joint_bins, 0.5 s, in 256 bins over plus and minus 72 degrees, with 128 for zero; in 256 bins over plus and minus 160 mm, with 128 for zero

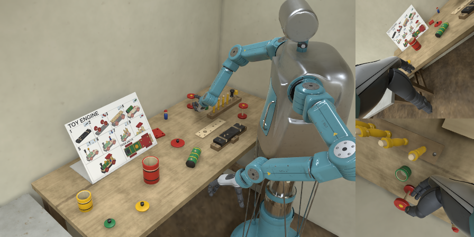R joints 65 45 -121 74 19 -65 -41, 467 -529 80, 54 -84 0, 0 0 -100, 32, tips 15 24 125, 21 70 126, 4 71 125. L joints 90 105 -126 129 58 -24 9, 285 375 176, 1 0 -100, -89 45 -1, 96, tips 15 12 123, 21 -106 124, 4 -106 125. Torso joints 449. Base. Camera 348 1304 1092, 10 -84 -53, -99 -12 -1

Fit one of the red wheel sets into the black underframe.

127 128 128 123 128 132 127 85 128 128 128 128 128 128 128 128 128 128 128 128 128 128 128 128 255 128 128 128 128 128 128 128 128 128 128 128 128 128
